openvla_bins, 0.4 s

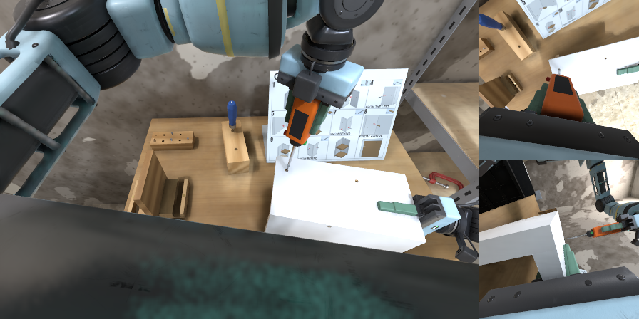R 323 113 499, -98 -15 11, 0 -60 -80, 18. L 119 -73 413, 0 59 80, 79 50 -36, 42. Base. Head 9 53. Camera 628, 0 -60 -80

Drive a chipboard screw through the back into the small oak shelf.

128 128 128 128 128 128 1 128 131 132 128 128 128 74 128 128 128 128 128
